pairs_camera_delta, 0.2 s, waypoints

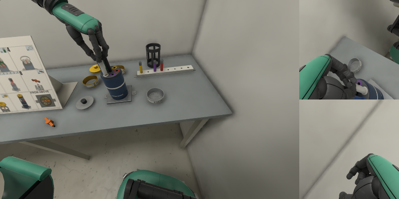R 159 -397 -78, 17 6 98, 16 -99 4, 17, tips 15 24 124, 15 70 126, 6 43 74, -10 40 66, -22 39 60. L -176 -142 340, 7 63 77, -97 -14 20, 5, tips 14 -36 124, 24 -55 125, 5 -58 125, -11 -43 56, -22 -42 51. Base. Head 13 38. Camera 387, -5 -62 -78

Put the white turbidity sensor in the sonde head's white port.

R: position x=+0 y=+0 z=-1 rotation rx=-0.1 ry=+0.0 rz=+0.0 grip=+1 thumb thumb_x=+0 thumb_y=+0 thumb_z=+0 index index_x=+0 index_y=+0 index_z=+0 middle middle_x=+0 middle_y=+0 middle_z=+0 ring ring_x=+0 ring_y=+1 ring_z=+0 little little_x=+0 little_y=+0 little_z=+0 | L: position x=+0 y=+4 z=+4 rotation rx=+0.0 ry=+0.0 rz=+0.0 grip=-5 thumb thumb_x=+1 thumb_y=-15 thumb_z=-5 index index_x=-2 index_y=+7 index_z=-3 middle middle_x=+1 middle_y=+8 middle_z=-4 ring ring_x=+1 ring_y=+1 ring_z=+0 little little_x=+1 little_y=+1 little_z=+1 | base forward=+0 left=+0 turn_left=+0.0
